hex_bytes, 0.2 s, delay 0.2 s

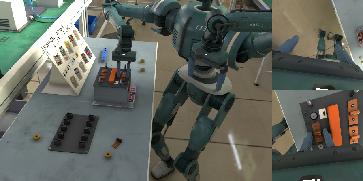R -35 698 1147, -2 96 -27, -100 0 10, 33. L 254 494 798, 0 100 0, -64 0 76, 110. Base. Camera 824, 2 57 82, 100 -4 0

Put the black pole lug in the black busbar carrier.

84F7FE6E47F08017ECB2C800800800800800800000800800800
